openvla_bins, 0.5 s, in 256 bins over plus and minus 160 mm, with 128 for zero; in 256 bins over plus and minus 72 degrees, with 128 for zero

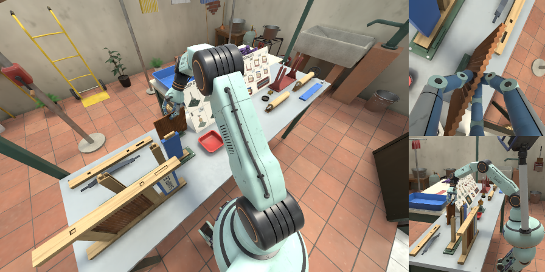R -186 -111 748, -38 79 48, -66 -59 47, 9, tips 0 -16 147, 6 6 146, -11 7 145. Base. Head -41 52. Camera 1520, 0 -62 -79

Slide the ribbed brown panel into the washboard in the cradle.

128 125 124 128 128 128 0 128 130 127 127 125 127 129 127 127 128 128 128 128 128
